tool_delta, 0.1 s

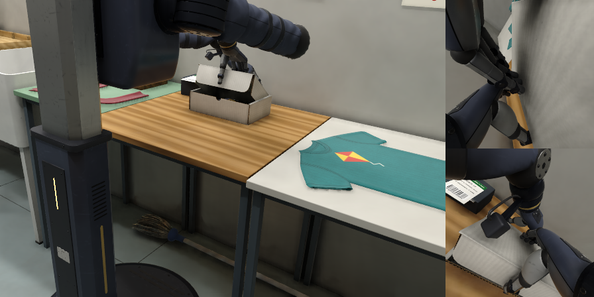R 41 318 1407, -6 99 -8, 55 10 83, 96, tips 15 -12 122, 21 106 124, 4 107 125, -13 107 121, -28 104 102. L 103 381 1506, 13 97 21, -87 1 50, 95, tips 16 8 123, 21 -97 126, 4 -107 125, -12 -106 122, -28 -103 103. Base. Camera 445, 2 39 92, 100 -6 0

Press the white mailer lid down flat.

R500500504502500500494t503513503i500494502m500491501r500493501l500494503 L501500501500500500501t503501500i501500500m500500500r500500500l500498500 B500500500
